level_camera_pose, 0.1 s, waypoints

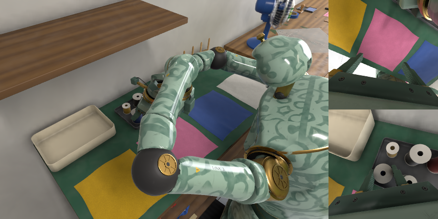R -120 634 639, -52 84 14, 24 -1 97, 47. L 45 530 494, 0 100 0, 53 0 85, 110. Base. Camera 1480, 0 69 72, 100 0 0
R470658410448584514524499597047 L511633373500600500553500585110 B500500500

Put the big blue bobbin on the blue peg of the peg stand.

R470655410448584514525499597044
